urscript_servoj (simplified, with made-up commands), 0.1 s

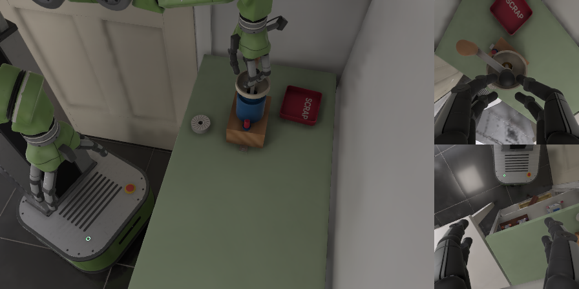R joints -17 -49 95 73 105 164 32, 373 -108 236, 0 0 -100, 0 100 0, 126, tips 18 -74 147, 18 74 147, -18 74 147, -18 -74 147. L joints 16 2 85 20 129 135 -97, 542 328 235, 0 0 -100, 86 -51 0, 31, tips 18 23 147, 18 -24 147, -18 -23 147, -18 24 147. Torso joints 740. Base. Camera 824 -256 918, -29 45 -84, 85 53 0
right: servoj([-0.2950, -0.8578, 1.6541, 1.2699, 1.8402, 2.8672, 0.5643])
right: rq_move(0)
right: set_thumb([0.018, -0.074, 0.147])
right: set_index([0.018, 0.074, 0.147])
right: set_middle([-0.018, 0.074, 0.147])
right: set_ring([-0.018, -0.074, 0.147])
left: servoj([0.2754, 0.0266, 1.4864, 0.3483, 2.2601, 2.3569, -1.6922])
left: rq_move(192)
left: set_thumb([0.018, 0.023, 0.147])
left: set_index([0.018, -0.024, 0.147])
left: set_middle([-0.018, -0.023, 0.147])
left: set_ring([-0.018, 0.024, 0.147])
set_torso([0.740])
set_base([0.000, 0.000, 0.0000])

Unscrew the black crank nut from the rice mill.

right: servoj([-0.2949, -0.8606, 1.6622, 1.2651, 1.8377, 2.8696, 0.5620])
left: servoj([0.2934, 0.0072, 1.5033, 0.3537, 2.2583, 2.3636, -2.2288])
left: set_thumb([0.018, 0.024, 0.147])
left: set_index([0.018, -0.023, 0.147])
left: set_middle([-0.018, -0.024, 0.147])
left: set_ring([-0.018, 0.024, 0.146])
set_torso([0.739])
set_base([0.000, 0.000, 0.0001])
